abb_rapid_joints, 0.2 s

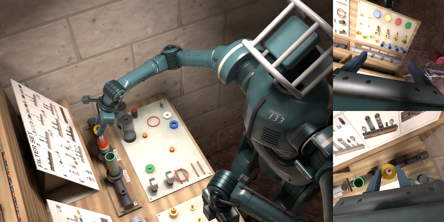R joints 39 57 -33 93 -129 80 34, 546 -420 231, 41 -10 -91, -24 -97 -1, 39. L joints 113 50 -94 111 108 -97 62, 406 199 413, 0 0 -100, 0 100 0, 110. Torso joints 490. Base. Camera 721 586 1530, -27 -57 -78, -88 48 -5
T_ROB_R: MoveAbsJ [39.2,57.0,-32.8,92.6,-128.6,80.3,33.8], vmax, fine, tool0;
T_ROB_R: g_MoveTo 38.5;
T_ROB_L: MoveAbsJ [112.5,49.6,-93.8,110.9,108.5,-97.2,62.0], vmax, fine, tool0;
T_ROB_L: g_MoveTo 110.0;
Set_torso [489.6];
Set_base [0.0,0.0,0.0];

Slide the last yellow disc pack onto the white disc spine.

T_ROB_R: MoveAbsJ [36.9,56.2,-33.6,91.1,-130.0,77.0,33.8], vmax, fine, tool0;
T_ROB_R: g_MoveTo 35.6;
Set_base [-0.2,0.2,0.0];
